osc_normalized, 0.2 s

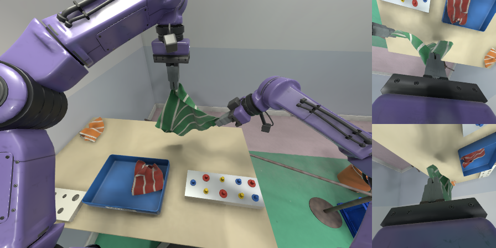R 498 -109 1060, 26 56 -79, -92 40 -2, 2. L 510 62 1208, 0 -1 -100, 4 100 -1, 2. Base. Head 3 44. Camera 132 4 1396, 72 4 -70, 5 -100 0

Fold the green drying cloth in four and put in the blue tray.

[-0.033, -0.126, 0.088, -0.152, 0.066, 0.092, 0.99, -0.037, -0.041, -0.040, 0.000, 0.000, 0.000, 1.00, 0.000, 0.000, 0.000, 0.000, 0.000]
